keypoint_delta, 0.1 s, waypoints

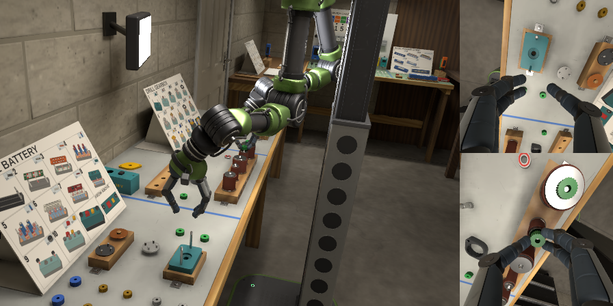R 99 539 1483, 0 100 0, 95 0 32, 15, tips 0 -16 145, 12 16 146, -12 15 146. L -68 500 885, 0 100 -1, -100 0 10, 33, tips 0 26 145, 12 -24 146, -12 -24 146. Base. Camera 648, 3 36 93, 100 -8 0

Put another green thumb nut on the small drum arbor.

R499500501515501503487501493t500515494i500488496m500488496 L529505551505500511492501493t500496500i500502500m500503500 B499499500
